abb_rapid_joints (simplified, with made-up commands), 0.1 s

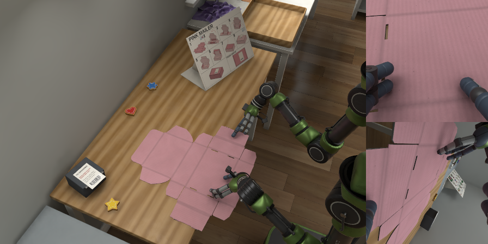R joints 25 6 109 34 -101 -109, 511 -216 857, 18 91 -38, -37 42 83, 126, tips 0 -72 147, 12 74 147, -12 74 147. L joints -17 -12 123 36 -72 78, 498 48 802, 68 -9 -73, -20 -98 -7, 80, tips 0 49 145, 12 -48 147, -12 -49 147. Torso joints 516. Base. Camera 291 892 2156, 27 -61 -75, -91 -41 0
T_ROB_R: MoveAbsJ [24.7,5.7,109.4,33.7,-101.5,-108.5], v10, fine, tool0;
T_ROB_R: g_MoveTo 126.1;
T_ROB_R: Set_thumb [0.0,-71.6,147.0];
T_ROB_R: Set_index [11.5,73.7,146.7];
T_ROB_R: Set_middle [-11.5,73.7,146.7];
T_ROB_L: MoveAbsJ [-16.8,-11.8,122.7,35.5,-71.5,78.2], v10, fine, tool0;
T_ROB_L: g_MoveTo 80.2;
T_ROB_L: Set_thumb [0.0,49.2,145.5];
T_ROB_L: Set_index [11.5,-47.5,146.8];
T_ROB_L: Set_middle [-11.5,-48.6,146.5];
Set_torso [515.8];
Set_base [0.0,0.0,0.0];

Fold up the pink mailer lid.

T_ROB_R: MoveAbsJ [24.8,5.7,108.4,33.7,-102.9,-107.5], v80, fine, tool0;
T_ROB_R: Set_thumb [0.0,-89.0,137.5];
T_ROB_R: Set_index [11.5,73.6,146.8];
T_ROB_R: Set_middle [-11.5,73.6,146.8];
T_ROB_L: MoveAbsJ [-16.4,-12.1,122.1,36.4,-71.5,78.4], v80, fine, tool0;
T_ROB_L: g_MoveTo 79.5;
T_ROB_L: Set_thumb [0.0,49.7,145.5];
T_ROB_L: Set_index [11.5,-47.7,146.7];
T_ROB_L: Set_middle [-11.5,-45.2,147.1];
Set_torso [514.6];
Set_base [0.0,-0.1,0.0];
